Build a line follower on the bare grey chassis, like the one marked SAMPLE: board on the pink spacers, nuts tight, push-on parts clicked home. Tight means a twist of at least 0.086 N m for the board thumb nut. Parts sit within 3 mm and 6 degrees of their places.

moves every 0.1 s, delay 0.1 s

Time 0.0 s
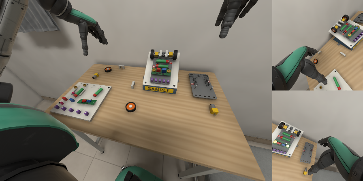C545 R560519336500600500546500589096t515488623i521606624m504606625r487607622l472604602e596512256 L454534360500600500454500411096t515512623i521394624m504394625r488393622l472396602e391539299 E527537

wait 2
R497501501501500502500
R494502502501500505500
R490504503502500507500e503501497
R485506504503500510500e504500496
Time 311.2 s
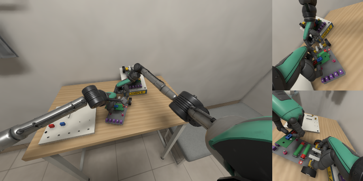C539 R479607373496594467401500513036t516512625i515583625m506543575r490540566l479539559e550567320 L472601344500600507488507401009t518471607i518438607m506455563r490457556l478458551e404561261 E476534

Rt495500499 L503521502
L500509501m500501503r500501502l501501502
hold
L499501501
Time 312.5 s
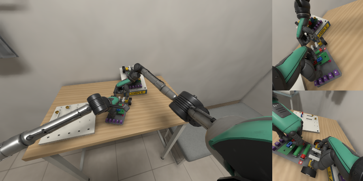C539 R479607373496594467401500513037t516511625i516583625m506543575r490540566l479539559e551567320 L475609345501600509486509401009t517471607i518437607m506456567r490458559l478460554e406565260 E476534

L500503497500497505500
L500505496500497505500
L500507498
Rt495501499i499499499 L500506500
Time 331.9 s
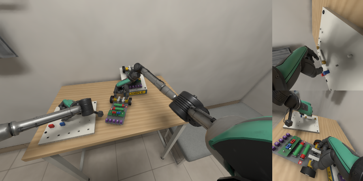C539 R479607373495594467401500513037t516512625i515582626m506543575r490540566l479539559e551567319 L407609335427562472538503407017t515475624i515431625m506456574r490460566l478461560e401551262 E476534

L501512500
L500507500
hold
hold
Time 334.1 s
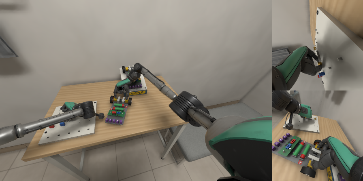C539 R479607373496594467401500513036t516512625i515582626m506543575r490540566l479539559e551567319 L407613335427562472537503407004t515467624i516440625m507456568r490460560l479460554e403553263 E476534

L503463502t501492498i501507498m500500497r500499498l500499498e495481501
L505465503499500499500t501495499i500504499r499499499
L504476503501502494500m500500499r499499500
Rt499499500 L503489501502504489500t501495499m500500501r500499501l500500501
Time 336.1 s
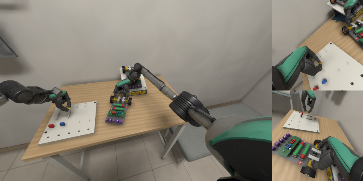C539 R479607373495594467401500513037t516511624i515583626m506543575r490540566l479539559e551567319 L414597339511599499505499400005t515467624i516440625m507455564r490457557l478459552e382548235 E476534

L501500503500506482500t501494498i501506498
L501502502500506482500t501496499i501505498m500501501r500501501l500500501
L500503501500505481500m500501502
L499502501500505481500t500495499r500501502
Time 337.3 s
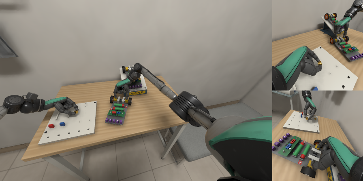C539 R479607373495594467401500513037t516511624i515582626m506543575r490540566l479539559e551567319 L418608342563577491486501401005t515467624i515439625m506456566r490458559l479460553e389562239 E476534

hold
Ri499500499
hold
L500502501501500501500
L500504502
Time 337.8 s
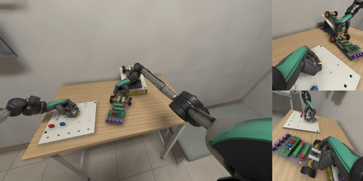C539 R479607373495594467401500513037t516511624i515582625m506543575r490540566l479539559e551567319 L418611342563577491486501401005t515467624i515439625m506456566r490458559l479460553e389562240 E476534

L501505501501499501500
L501504500t501496499i501504499
L500503500t500499500i500501500
Lt500501500i500499500
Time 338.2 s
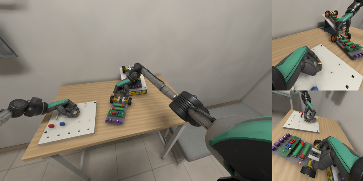C539 R479607373495594467401500513037t516511624i514582625m506543575r490540566l479539559e551567319 L418612342562578493487502401005t515467624i516439625m506456566r490458559l479460553e389563239 E476534

Li500499500
Lt499502500i499498500
Lt499503500i499498500
Lt499507500i499495500m500500501r500500501l500500501
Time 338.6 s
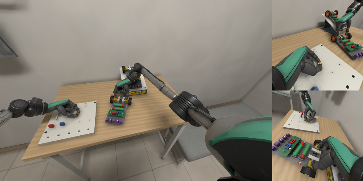C539 R479607373495594467401500513037t516511624i515582625m506543575r490540566l479539559e551567319 L418613342562578493487502401006t515468624i516438626m506456566r490458559l479460553e389563239 E476534

Lt499508500m500500502r500501503l500501503
Rt500501500 Lt499508501r500501505l500501504
Lm500500502r500501505l500501504
L500499500i500499500m500500502r500501503l501501502
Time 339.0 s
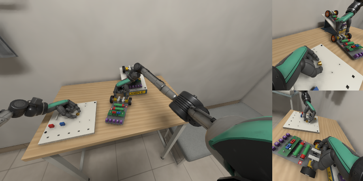C539 R479607373495594467401500513037t516511624i514582625m506543575r490540566l479539559e551567319 L418613342562578493487502401014t515473624i515433626m506456568r490459561l478460555e389563239 E476534

L500492500t499503500m500500502r500500502l501500502
L500484500m500500502
L500479500t500498500m500500502
Rt499501500 L500478500t500497500m500500502
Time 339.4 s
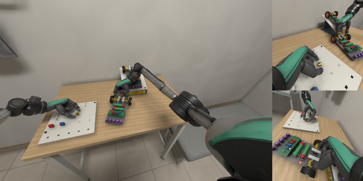C539 R479607373496594467401500513037t516511624i515582625m506543575r490540566l479539559e551567319 L418611342562578493487502401019t515478625i515432626m506456570r490460565l479461559e389562239 E476534

L500476500m500500502
L501475500m500500502
L502481500501501504500m500500502
L502489500501501509500
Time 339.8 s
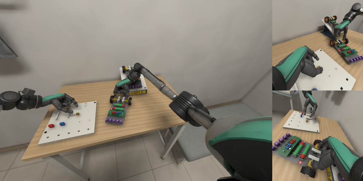C539 R479607373495594467401500513037t516511624i515582625m506543575r490540566l479539559e551567319 L418600342562578493487502401016t515475625i515432626m506456573r490460566l479461559e387559238 E476534

L503494500502500514500
L503497500502500517500m500500501
L503498499502500518500e495484499
L503498500502500519500
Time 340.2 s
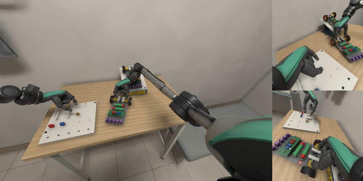C539 R479607373496594467401500513037t516511624i515582625m506543575r490540566l479539559e551567319 L419597342546588495486502401016t515475625i515432626m506456574r490460566l479461559e385554237 E476534

L504498500503500519500
L504500499503500519500
L504500499502500519500
L504499499502500519500
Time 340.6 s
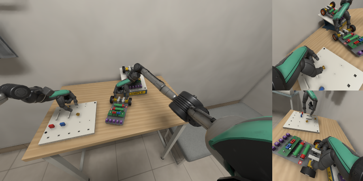C539 R479607373495594467401500513037t516511624i514582625m506543575r490540566l479539559e550567319 L419597342521598499486502401016t515475625i515432626m506456574r490460566l479461559e383549237 E476534

L504499500502500519500
L504500500502500519500
L505500500503500519500
L505500499503500519500
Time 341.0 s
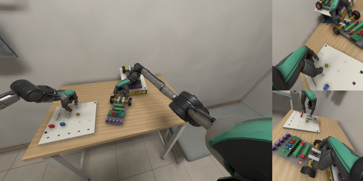C539 R479607373496594467401500513037t516511624i514582625m506543575r490540566l479539559e550567319 L419597342493600502486501401016t515475625i515432626m506456574r490460566l479461559e384547240 E476534

L504500499502500519500
L504501499502500519500e505496512
L503501500502500519500e506496513
L504501500502500519500
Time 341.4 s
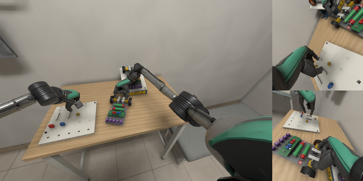C539 R479607373496594467401500513037t516511624i514582625m506543575r490540566l479539559e550567319 L420597342466594506486501401016t515475625i515432626m506456574r490460566l479461559e386546244 E476534

L503501500502500519500
Rt499500500 L504502499503500519500
L503502499503500519500
L503503500502500518500
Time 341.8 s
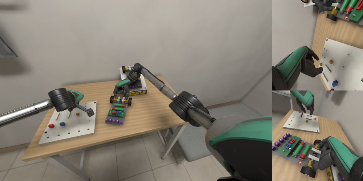C539 R479607373496594467401500513037t516511624i514582625m506543575r490540566l479539559e551567319 L420597342442581510485501401016t515475625i515432626m506456574r490460566l479461559e389546249 E476534

L503504500502500515500
L502507500502500512500
L501515499501500507500
L501522499e505506504
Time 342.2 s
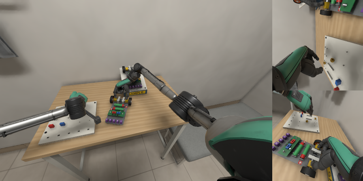C539 R479607373496594467401500513037t516511624i514582625m506543575r490540566l479539559e550567319 L421598342426566512485502401016t515475625i515432626m506456574r490460566l479461559e393547254 E476534

L501516500
hold
hold
hold
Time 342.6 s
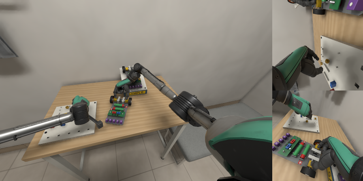C539 R479607373495594467401500513037t516511624i514582625m506543575r490540566l479539559e550567319 L421605342424564512485501401016t515475625i515432626m506456574r490460566l479461559e394549256 E476534

L500507500499502500500
L501514499499504499500
L501516499499504499500
L500514499499503500500
L500512500500502500500
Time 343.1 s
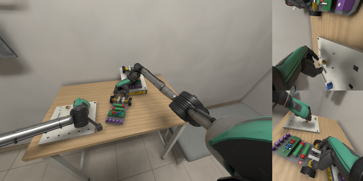C539 R479607373496594467401500513037t516511624i515582625m506543575r490540566l479539559e550567319 L422609342425565514481500402016t515475625i515432626m506456574r490460566l479461559e394551255 E476534

L500510500
L500507500
hold
hold
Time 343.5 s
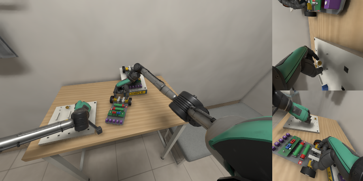C539 R479607373496594467401500513037t516511624i514582625m506543575r490540566l479539559e550567319 L421613342426565516480500402016t515475625i515432626m506456574r490460566l479461559e394553254 E476534

Lt500496500i500504500
Lt500494500i500506500
Li500506500
Lt500495500i501507500
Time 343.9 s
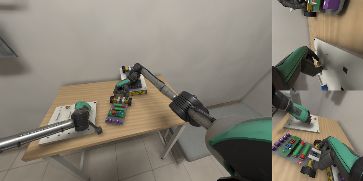C539 R479607373496594467401500513037t516511624i514582625m506543575r490540566l479539559e550567319 L422613342426565516480500402012t515472625i515435626m506456574r490460566l479461559e394553254 E476534

Lt500495500i501507500
Rt500501500 Lt500495500i501507500
Lt500497499i500504499
Lt501493498i501508497m500500498r500500499l500500499
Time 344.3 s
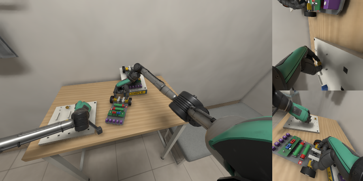C539 R479607373495594467401500513037t516511624i515582625m506543575r490540566l479539559e550567319 L422613342426565516480500402005t515468625i516440627m506456574r490460566l479461559e394553254 E476534

Lt501488496i502512495m500500497r500500497l500500497
Lt501487496
Lt501486496i502513496m500500497r500500497
Lm500500497r500500497l501499498
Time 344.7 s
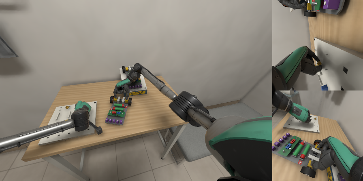C539 R479607373496594467401500513037t516511624i515582625m506543575r490540566l479539559e550567319 L421613342426565516480500402004t515468625i516441626m506456572r490460563l479461557e394553254 E476534

Lm500500497l501499498
Lt502487496m500500497r500500497l501499498
Lm500500497l500500498
L500497500m500500497r500499497l500500498
L500485500
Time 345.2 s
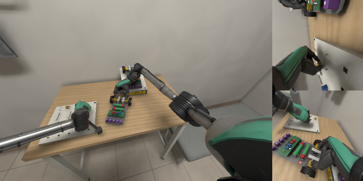C539 R479607373496594467401500513037t516511624i514582625m506543575r490540566l479539559e550567319 L421613342426565516480500402004t515468625i516441626m507456568r490460560l479460554e394553254 E476534

Rt499500501 L500472500m500500497r500499498l500499498
L500464500e494482500
L501464501499500499500
Rt499500500 L500475501499500495500m500499498r499499499l500499499
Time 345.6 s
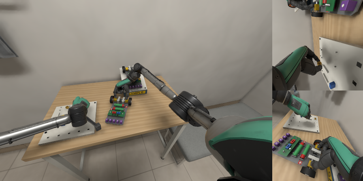C539 R479607373496594467401500513037t516511625i515582625m506543575r490540566l479539559e550567319 L422606342426565516479501402004t515467625i516441626m507456565r490459557l479459552e392548254 E476534

L499487501498499490500
L498496500497499486500
Rt499500499 L498497501496499484500
L498498501496499482500
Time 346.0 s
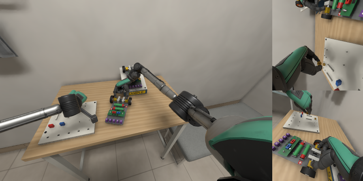C539 R479607373496594467401500513037t516511625i514582625m506543575r490540566l479539559e551567319 L422597342434574514480500402005t515467625i516441626m507455563r490458556l478458551e390545251 E476534

L498498501497499481500
L497498500497499481500
L497498500497499482500
L497499500497499482500
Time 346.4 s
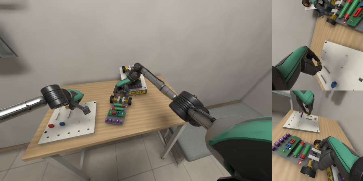C539 R479607373496594467401500513037t516511624i514582625m506543575r490540566l479539559e551567319 L422597342453588509481500402005t515467625i516441626m507455562r490458556l478458551e387545246 E476534

L498499501496499482500e495498491
L497499501496499482500
L498498501497499481500
L498500500497499481500
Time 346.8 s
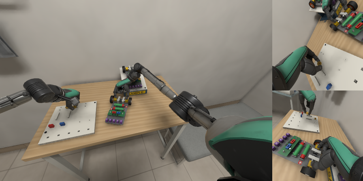C539 R479607373495594467401500513037t516511624i514582625m506543575r490540566l479539559e551567319 L422596342480598503483499402005t515467625i516441626m507455562r490458556l478458551e385544242 E476534

L497500500497499482500
L497500500497499482500
Rt499500501 L497500501497499481500
L497500501497499481500
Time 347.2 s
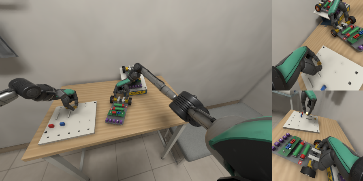C539 R479607373495594467401500513037t516511624i514582625m506543575r490540566l479539559e551567319 L422597341507600498484499401005t515467625i516441626m507455562r490458556l478458551e384547239 E476534

L497501501497499482500
Rt499500500 L497501500497499482500
L498501500497499482500
L498501500498499482500e502508499
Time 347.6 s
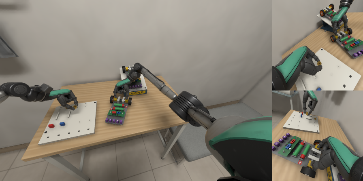C539 R479607373496594467401500513037t516511625i514582625m506543575r490540566l479539559e551567319 L422597342534594494485499401005t515467625i516441626m507455562r490458556l478458551e384550238 E476534

L498502501498499482500
L497502501497499483500
L498505500497499484500
L500513500498499490500
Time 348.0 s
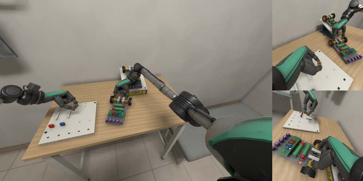C539 R479607373496594467401500513037t516511625i514582625m506543575r490540566l479539559e551567319 L421597342557582491486499401005t515467625i516441626m507455562r490458556l478458551e385555239 E476534

L501523499
L501530500
Rt499500499 L500532500
L500521500
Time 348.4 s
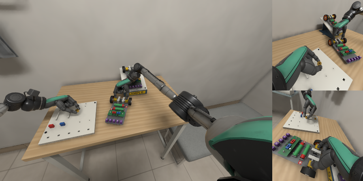C539 R479607373496594467401500513037t516511625i514582625m506543575r490540566l479539559e551567319 L422603342564576490486498401005t515467625i516441626m507455562r490458556l478458551e388560239 E476534

hold
Rt499500500 L500500500
hold
Ri501500501 L500500500
R500497500 L500503500501501500500
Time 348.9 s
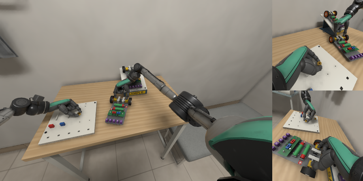C539 R479607373495594467401500513037t516511624i514582625m506543575r490540566l479539559e551567319 L422610342564576490486499401005t515467625i516441626m507455562r490458556l478458551e389562240 E476534

R500494500 L500506500
R500491500t500500501 L501506500501500500500
R500491500 L500504500t501490498i502510497r500499500
L500503500t500497499i500503499
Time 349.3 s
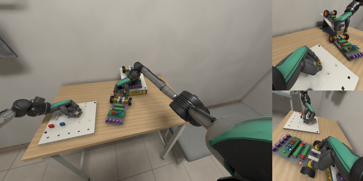C539 R479605373495594467401500513037t515511624i515582626m506543575r490540566l479539559e551567319 L422612342564576490486500401005t515467625i516441626m507455562r490458556l478458551e390563240 E476534

Lt500501500i500499500r500501500
R500499500 Lt500501500i500499500r500501500
Lt500502500i500498500
Lt500502500i500498500
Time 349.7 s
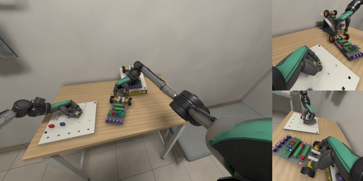C539 R479604373495594467401499513037t515511625i515582626m506543575r490540566l479539559e551567320 L422613342564576491486500401007t516469625i516439626m507455562r490458556l478458551e390564240 E476534

L500501499t499506500i499493500m500500502r500500501l500501501
Lt499509499i499490499m500503504r500502503
Lt499509499i499490499m500500505r500501506l500501504
Lt499507500i499492499m500501507l501501503
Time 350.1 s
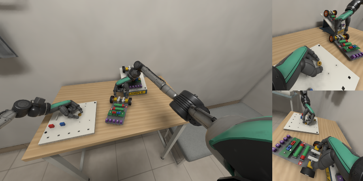C539 R479604373495594467401499513037t515511625i515582626m506543575r490540566l479539559e551567320 L422613342564577491486500401013t516473624i515435626m507455564r490459557l478459551e390564240 E476534

R500499500 L500499500t499504500m500500506r500500503l501501506
R500493499 L500492500t499499500i500499500m499501506r500500505l501501506
R500487499 L500484500t500492499i501506499m499500502r500500503l500501503e495491499
R500489499 L500479500t501487499i502511499m500500498r500499499l500500499e494489499
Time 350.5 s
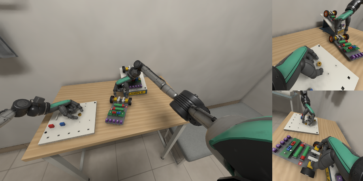C539 R479602373495594467401499513037t515511625i515582626m506543575r490540566l479539559e551567319 L422611342564577491486500401021t515478624i515428625m506457573r490460564l479461559e390563240 E476534

L500480500t500500501i500499501m500500501r500500501l500500501
L501487500t500503501i499496501
Lt500499500i500501500m500500502r500500502l501500501
Lt500501500i500502500m500499501r500500501l501500500
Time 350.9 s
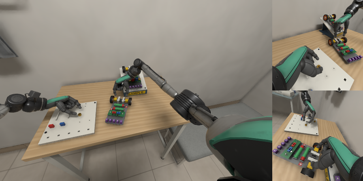C539 R479600373495594467401499513037t515511625i515582626m506543575r490540566l479539559e552566320 L422605342564577491486500401016t515475624i515430625m506457573r490460566l478461560e388560239 E476534

Lt500497500i500503500
Lt500502500i499499500
R500506499
R500512499
R501514499
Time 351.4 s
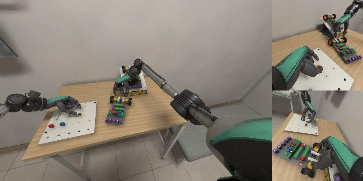C539 R479601373495594467401499513037t515511625i515582626m506543575r490540566l479539559e552566320 L422605342564577491486500401014t515473624i515432625m506456574r490460566l479461559e388560239 E476534

R501512499500499501500
R500510499
R500508499500500500500
R500508499
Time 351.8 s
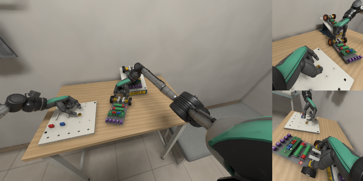C539 R479607372495594467401499512037t515511625i515582626m506543575r490540566l479539559e551568319 L422605342564577491486500401015t515474624i515432625m506456574r490460566l479461559e388560239 E476534

R500509499t500500499
R501510499
Rt499501500
hold
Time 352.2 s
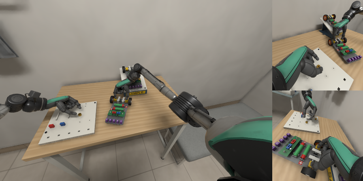C539 R479607373495594467401499512038t516510624i516582626m506543575r490540566l479539559e550568319 L422605342564577491486500401015t515474624i515432625m506456574r490460566l479461559e388560240 E476534

R501509499i499500499
Rt498502500 L500500501500500501500t500499500
L501499501502501507500t500494499i500504499m500500499r500500499l500500499
L502498501503502514500t500501500i500500501m500501500r500501500l500500501
L503497500503503518500i500499501r500500501
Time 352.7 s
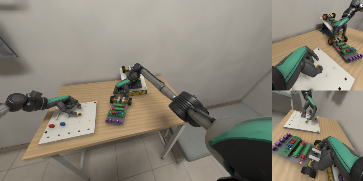C539 R479607373496594467401500512038t516510624i515582625m506543575r490540566l479539559e550568319 L422605342561579491485500401014t515473624i515432625m506456574r490460566l479461559e387559239 E476534

L503497500503502519500m500500501r500500501l500500501
Rt497503501i500500501 L503498500503502519500
L503498501504502519500
L503498501504502519500
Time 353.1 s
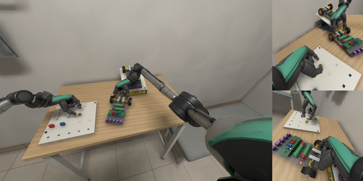C539 R479607373496594467401500512038t516510624i515583625m506543575r490540566l479539559e550568319 L422604342534594494482501402016t515475624i515431626m506457574r490460567l479461560e385554239 E476534

L503499500503502519500i500499500
Rt497503500 L503499500503503519500
L503499500504503518500t500501500e499490504
L503499501503501511500
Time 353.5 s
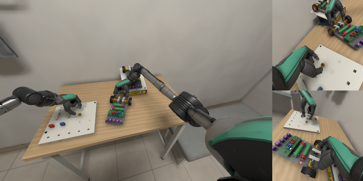C539 R479607373496594467401500512037t516511625i515582626m506543575r490540566l479539559e550568320 L422604342510599499479501402016t515475624i515431626m506456574r490460567l479461560e384550239 E476534

Rt496503500 L501500501501500504500
hold
hold
hold
Ri500500499
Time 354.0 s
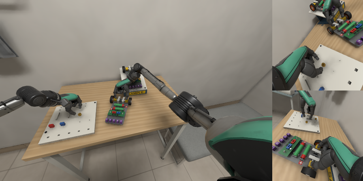C539 R479607373496594467401500512037t516511625i515582625m506543575r490540566l479539559e550568319 L423604342500600501478501403017t515476624i515430626m506456574r490460567l479461560e384548240 E476534

hold
Rt496503499 L500501502
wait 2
Ri500500501
hold
L499506501
